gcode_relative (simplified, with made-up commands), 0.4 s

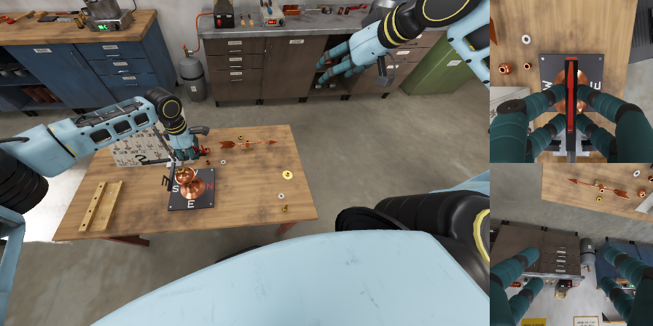R 454 -399 552, 62 0 -79, 0 100 0, 65, tips 19 -41 131, 19 41 131, -19 40 131, -19 -40 131. L 513 39 294, -1 -5 -100, -96 27 0, 5, tips 19 10 131, 19 -11 131, -19 -11 131, -19 11 131. Base. Camera 119 -25 782, 51 -18 -84, -34 -94 0

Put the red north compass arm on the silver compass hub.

T1 G91 G1 X0.0 Y0.0 Z0.0 A0.0 B0.0 C0.0 S64.8
T2 G91 G1 X0.0 Y-0.8 Z-9.8 A0.8 B-0.2 C0.0 S0.0
